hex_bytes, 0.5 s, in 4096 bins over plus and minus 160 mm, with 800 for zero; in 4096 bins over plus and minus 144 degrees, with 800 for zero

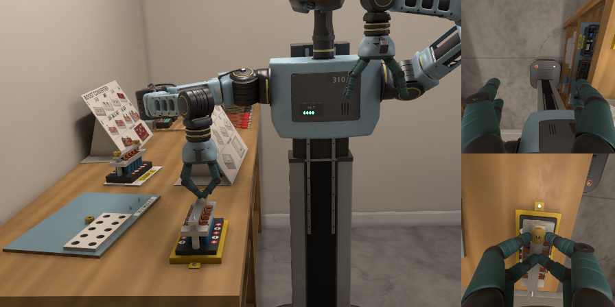R -92 418 1126, 0 100 0, 100 0 2, 16, tips 19 -16 130, 19 16 130, -19 5 126, -19 -5 126. L 345 203 1197, 0 100 0, -100 0 9, 112, tips 19 66 131, 19 -66 131, -19 -66 131, -19 66 131. Base. Camera 1390, -1 28 96, 100 5 0

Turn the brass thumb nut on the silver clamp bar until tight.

8027DE7FF7FC7FB87AFD9800800800800800800800800800800800800800800800800800800000800800800800800800800800800800800800800800800
